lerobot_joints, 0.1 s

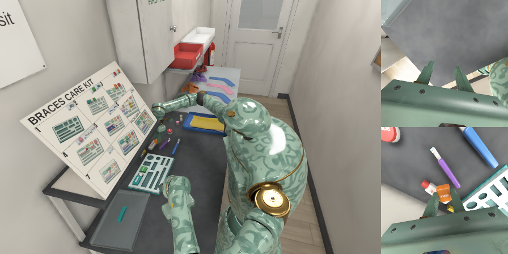R joints 93 71 -80 99 -123 97 -35, 533 -401 56, 12 8 -99, -55 84 0, 30. L joints 98 47 -73 130 139 -126 66, 409 170 124, -2 -2 -100, -88 -47 2, 50. Torso joints 194. Base. Camera 400 583 887, -6 -80 -60, -100 7 0
{"right_j1.pos": 93.3, "right_j2.pos": 71.1, "right_j3.pos": -80.1, "right_j4.pos": 99.5, "right_j5.pos": -122.8, "right_j6.pos": 97.4, "right_j7.pos": -34.9, "right_grip.pos": 27, "left_j1.pos": 98.3, "left_j2.pos": 46.5, "left_j3.pos": -73.2, "left_j4.pos": 129.9, "left_j5.pos": 139.5, "left_j6.pos": -126.3, "left_j7.pos": 66.0, "left_grip.pos": 46, "t1.pos": 193.9, "forward.pos": 0.0, "left.pos": 0.0, "turn_left.pos": 0.0}

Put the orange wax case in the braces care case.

{"right_j1.pos": 92.7, "right_j2.pos": 68.5, "right_j3.pos": -79.3, "right_j4.pos": 101.3, "right_j5.pos": -125.7, "right_j6.pos": 98.3, "right_j7.pos": -21.8, "right_grip.pos": 25, "left_j1.pos": 98.3, "left_j2.pos": 46.5, "left_j3.pos": -73.2, "left_j4.pos": 129.9, "left_j5.pos": 139.5, "left_j6.pos": -126.3, "left_j7.pos": 65.9, "left_grip.pos": 46, "t1.pos": 193.9, "forward.pos": 0.0, "left.pos": 0.1, "turn_left.pos": 0.0}
